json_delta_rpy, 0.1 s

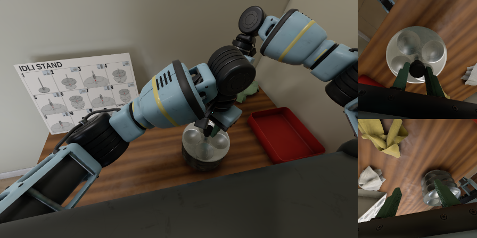R 545 -265 205, -23 33 -92, -81 -59 -1, 70. L 369 -152 194, 1 2 -100, 87 50 2, 32. Base. Camera 156 -14 562, 58 -12 -80, -20 -98 0

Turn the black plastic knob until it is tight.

{"left": {"rotation": {"roll": 0.0, "pitch": 0.0, "yaw": -2.3}, "grip": 0.23}}
